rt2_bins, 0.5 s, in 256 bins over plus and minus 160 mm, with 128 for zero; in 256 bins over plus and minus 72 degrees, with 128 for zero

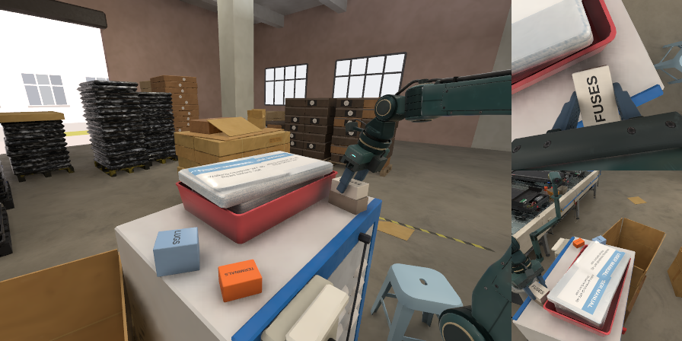R 290 -168 1191, 35 -10 -93, -26 -97 0, 49. Camera 83 431 1412, 64 -71 -29, -74 -67 0

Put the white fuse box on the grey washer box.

0 128 128 128 128 128 128 90
